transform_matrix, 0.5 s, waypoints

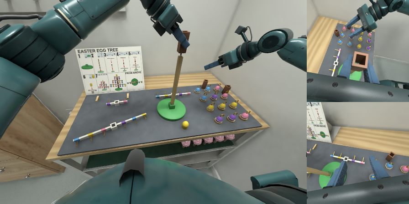R 550 -363 1116, 68 32 -66, 43 -90 0, 56. L 501 -178 1235, -1 -70 -71, -100 1 0, 26. Base. Camera 110 -12 1339, 71 -10 -70, -14 -99 0
right matrix: 0.600 0.426 0.677 0.550 0.284 -0.905 0.318 -0.363 0.748 0.001 -0.663 1.116; gripper: 0.056
left matrix: -0.004 -1.000 -0.006 0.501 -0.710 0.008 -0.704 -0.178 0.704 0.002 -0.710 1.235; gripper: 0.026
base: 0.000 0.000 0.000

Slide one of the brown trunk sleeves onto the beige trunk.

left matrix: -0.006 -1.000 -0.006 0.502 -0.715 0.008 -0.699 -0.178 0.699 0.000 -0.715 1.223; gripper: 0.000
